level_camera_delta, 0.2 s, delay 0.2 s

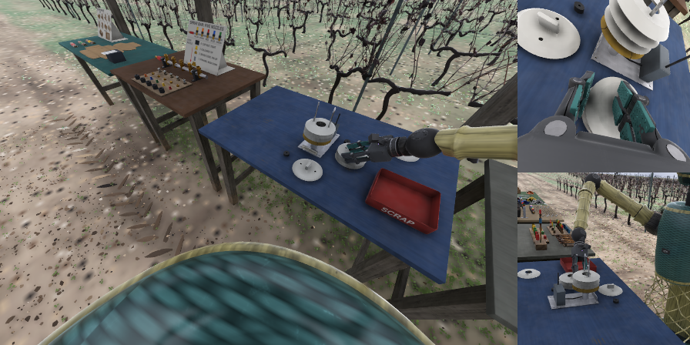R 377 486 519, -46 69 56, 59 -23 77, 43. Base. Camera 558, 0 76 65, 100 0 0

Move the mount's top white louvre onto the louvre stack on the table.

R499500500500500500512 B500500500
